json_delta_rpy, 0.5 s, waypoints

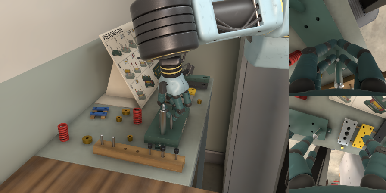R 360 -77 1008, 0 0 -100, 29 -96 0, 98, tips 19 -56 132, 19 57 132, -19 57 132, -19 -57 132. L 301 112 892, -9 -16 -98, -87 50 0, 0, tips 19 6 131, 19 -9 130, -19 -10 131, -19 11 131. Base. Camera 166 850 1273, 28 -87 -40, -95 -30 -1

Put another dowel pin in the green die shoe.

{"right": {"position": {"x": -15.6, "y": -84.9, "z": -65.7}, "rotation": {"roll": 0.3, "pitch": 0.1, "yaw": -15.0}, "grip": 0.30, "thumb": {"thumb_x": 0.0, "thumb_y": 32.9, "thumb_z": -2.8}, "index": {"index_x": 0.0, "index_y": -44.8, "index_z": -4.7}, "middle": {"middle_x": 0.0, "middle_y": -44.8, "middle_z": -4.7}, "ring": {"ring_x": 0.0, "ring_y": 44.8, "ring_z": -4.7}}, "left": {"position": {"x": 29.5, "y": -4.5, "z": 43.5}, "rotation": {"roll": 0.0, "pitch": 0.0, "yaw": 6.7}, "grip": 0.17, "thumb": {"thumb_x": 0.0, "thumb_y": 11.0, "thumb_z": 0.0}, "index": {"index_x": 0.0, "index_y": -9.0, "index_z": 0.0}, "middle": {"middle_x": 0.0, "middle_y": -7.0, "middle_z": 0.0}, "ring": {"ring_x": 0.0, "ring_y": 7.1, "ring_z": -0.3}}}
